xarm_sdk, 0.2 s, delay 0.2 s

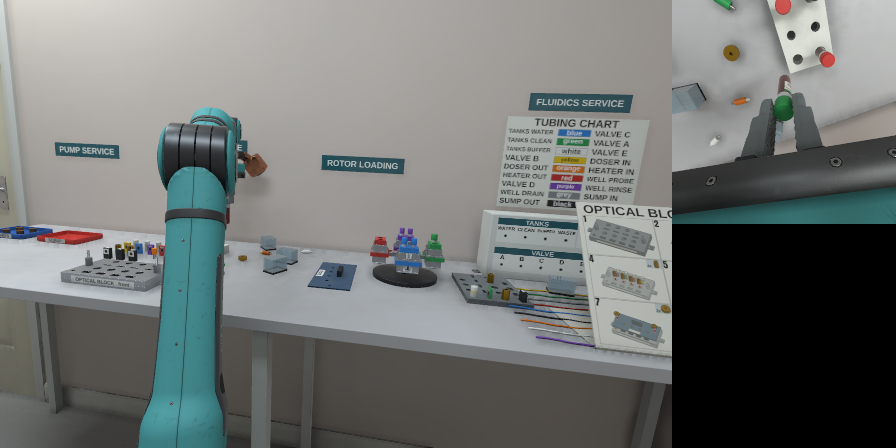R 823 70 188, 0 0 -100, 50 87 -1, 18. Base. Camera -320 -126 312, 97 -15 -17, -14 -99 5
arm.set_servo_cartesian([822.5, 69.9, 187.6, -179.7, 0.1, 150.2])
arm.set_gripper_position(140)
base.move(0.0, 0.0, 0.0)

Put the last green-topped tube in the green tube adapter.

arm.set_servo_cartesian([768.6, -58.9, 205.6, -179.8, -0.1, 152.3])
arm.set_gripper_position(117)
base.move(0.0, 0.1, 0.0)
